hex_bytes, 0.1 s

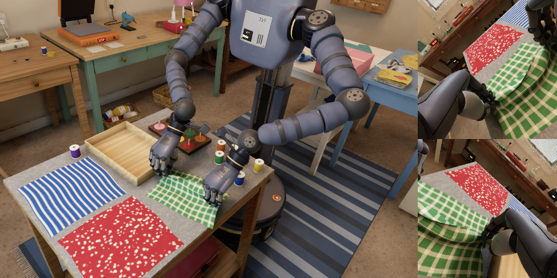R -94 700 750, -1 100 -7, -58 -7 -81, 0, tips 16 43 123, 21 57 125, 4 59 125, -12 55 121, -28 57 109. L 56 702 642, -7 100 -1, 76 6 65, 0, tips 16 -34 124, 24 -48 125, 5 -48 126, -13 -47 122, -28 -48 110. Base. Camera 1525, 4 59 81, 100 -7 0

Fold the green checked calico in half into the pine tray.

8058017AF8008027E4FFF7FD80C7F08008008008008008008008008008008008008037F77B7800800800FFF800800800800800800800800800800800800800800800800800800
